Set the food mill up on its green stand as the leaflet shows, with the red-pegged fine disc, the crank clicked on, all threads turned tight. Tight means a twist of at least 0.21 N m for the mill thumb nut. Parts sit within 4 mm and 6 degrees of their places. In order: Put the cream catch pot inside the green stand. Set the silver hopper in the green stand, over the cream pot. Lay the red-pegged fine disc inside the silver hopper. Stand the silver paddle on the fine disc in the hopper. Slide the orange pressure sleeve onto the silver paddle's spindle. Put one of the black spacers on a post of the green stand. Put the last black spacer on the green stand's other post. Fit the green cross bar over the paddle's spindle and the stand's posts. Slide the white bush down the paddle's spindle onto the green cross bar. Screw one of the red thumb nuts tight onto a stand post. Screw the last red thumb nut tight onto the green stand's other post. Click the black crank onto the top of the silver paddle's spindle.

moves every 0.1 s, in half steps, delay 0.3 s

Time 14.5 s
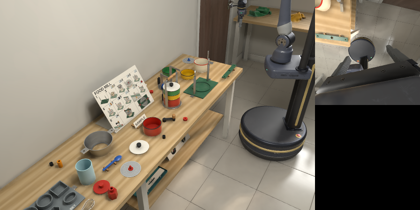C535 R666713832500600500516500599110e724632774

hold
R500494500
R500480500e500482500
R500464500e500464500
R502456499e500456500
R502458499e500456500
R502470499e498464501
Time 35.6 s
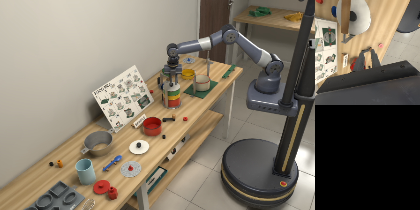C535 R516734637500600499600500492022e600655641

B518568482
B518569481
B517566483
B517564484
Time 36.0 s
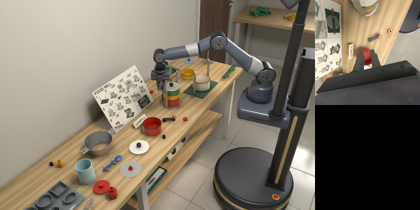C535 R496734621500600499599500487022e580655620

B517561484
B516558484
B515557485
B514554486
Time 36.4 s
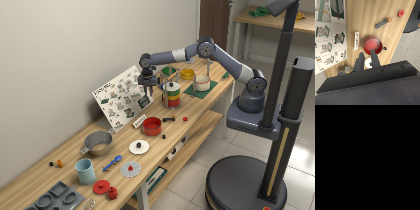C535 R475734605500600500598500481022e560655602

B513551487
B512548488
B512545488
B511541489
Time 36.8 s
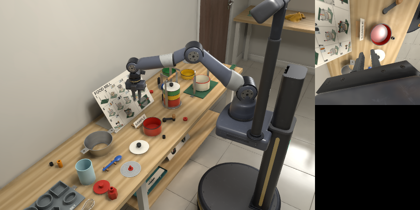C535 R458734595500600499597500476022e543655587

B510537490
B508533492
B507529493
B506524494
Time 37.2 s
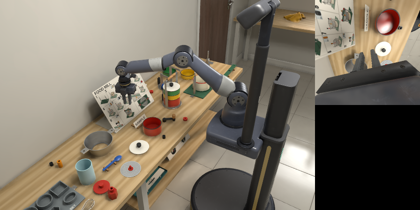C535 R445734587500600499596500473022e529655576

B506521494
B504516496
B503512497
B502507498
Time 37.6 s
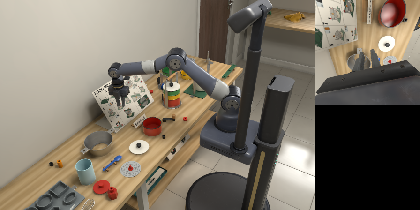C535 R436734583500600500596500471022e519655569

hold
hold
hold
hold
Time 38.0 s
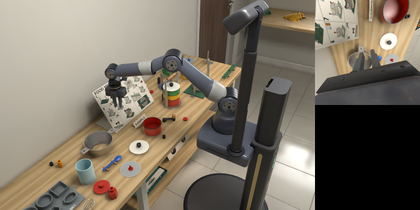C535 R433734581500600500595500470022e515655566

hold
R502484496499480499514
R502472490499456496500
R499486484500436494500
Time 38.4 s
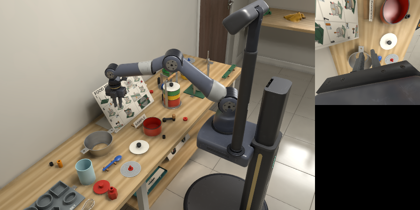C535 R433734581500600499595500470022e515655566

R498508480502422493500
R498518480502416490500
R498518483503416492500
R496520481505412493500
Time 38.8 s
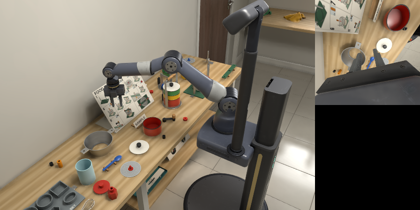C535 R432731578503600500600497507036e514656565

R495518483506414495500
R495518483506416495500
R495518483506416495500
R494518481507414496500
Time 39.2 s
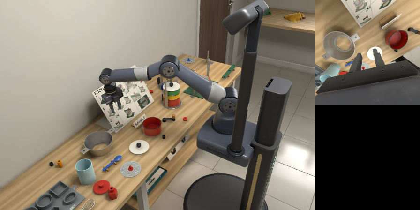C535 R431735575507600506579491560036e510661562

R492518483509414498500
R492518483508412500500
R491518481507414502500
R491518481508414503500
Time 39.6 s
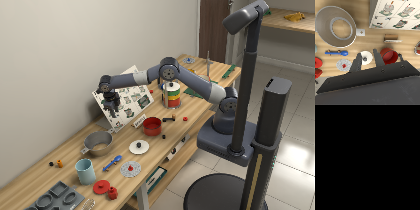C535 R429740570504599516520484597036e510661557

R491518478508412503500
R490518477507412505500
R490516477505414506500
R491516476504416507500
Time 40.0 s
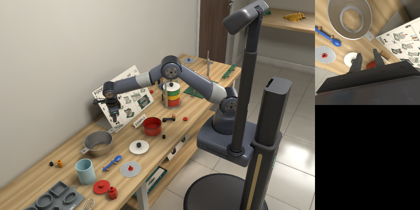C535 R426745566490597520457477587036e512658554

R490518474504414507500
R490522474502414509500
R493528474501418510500
R498542483501442507500
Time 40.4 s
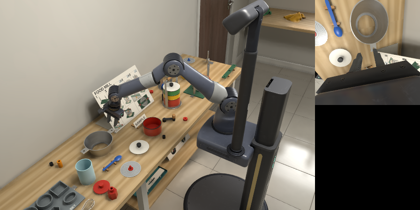C535 R424749560474596513414472542036e515654553

R500550492500468503500
R500534497499486501500
hold
R503498500
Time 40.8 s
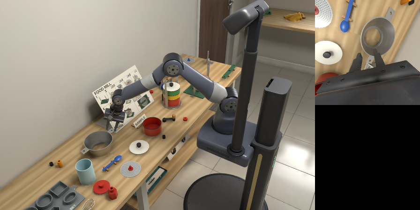C535 R422757556467594499406467495036e514655555

hold
R504500502
R514516506500498500500
R519536509
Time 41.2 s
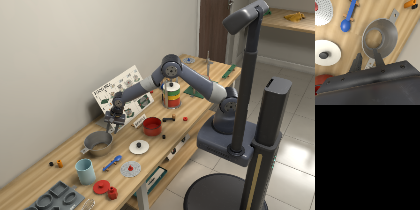C535 R422760556466594497406466492036e513657555

R505552506
R487562501
R480562499
R482554498
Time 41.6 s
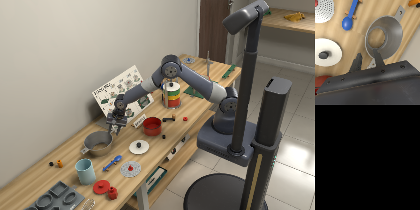C535 R424766557466594497406466491036e512658556

R485542498
R489532500
R496516501
R500504500
